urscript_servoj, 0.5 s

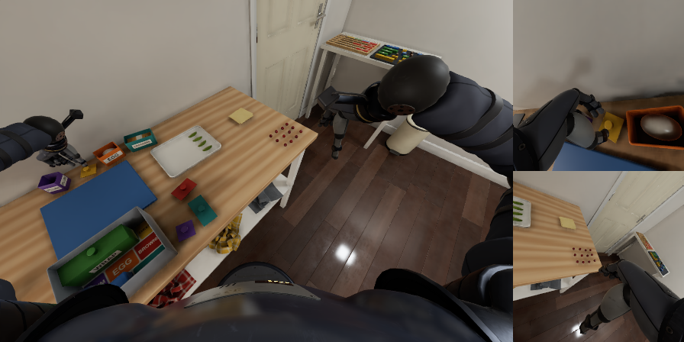R joints 76 60 -57 135 64 -97 67, 446 -210 250, 0 0 -100, 100 0 0, 96, tips 15 -12 123, 21 106 124, 4 106 125, -13 107 122, -28 104 102. L joints 84 67 -104 65 57 -64 87, 549 654 58, 0 0 -100, -26 -97 0, 31, tips 15 -24 124, 23 -69 125, 7 -70 125, -10 -40 66, -22 -39 60. Torso joints 711. Base. Camera 122 -3 571, 57 -3 -82, -5 -100 0
servoj([1.3238, 1.0407, -0.9937, 2.3609, 1.1181, -1.6964, 1.1641]) # right
rq_move(0) # right
set_thumb([0.015, -0.012, 0.123]) # right
set_index([0.021, 0.106, 0.124]) # right
set_middle([0.004, 0.106, 0.125]) # right
set_ring([-0.013, 0.107, 0.122]) # right
set_little([-0.028, 0.104, 0.102]) # right
servoj([1.4637, 1.1731, -1.8126, 1.1339, 0.9962, -1.1237, 1.5269]) # left
rq_move(174) # left
set_thumb([0.015, -0.024, 0.124]) # left
set_index([0.023, -0.069, 0.125]) # left
set_middle([0.007, -0.070, 0.125]) # left
set_ring([-0.010, -0.040, 0.066]) # left
set_little([-0.022, -0.039, 0.060]) # left
set_torso([0.711])
set_base([0.000, 0.000, 0.0000])

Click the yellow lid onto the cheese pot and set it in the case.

servoj([1.3258, 1.0394, -0.9929, 2.3598, 1.1201, -1.6983, 1.1637]) # right
servoj([1.4797, 1.1550, -1.8733, 1.1172, 1.0068, -1.1099, 1.5720]) # left
rq_move(175) # left
set_thumb([0.015, -0.025, 0.125]) # left
set_index([0.023, -0.070, 0.125]) # left
set_middle([0.007, -0.069, 0.125]) # left
set_little([-0.021, -0.039, 0.060]) # left
set_torso([0.710])
set_base([0.000, 0.000, -0.0002])
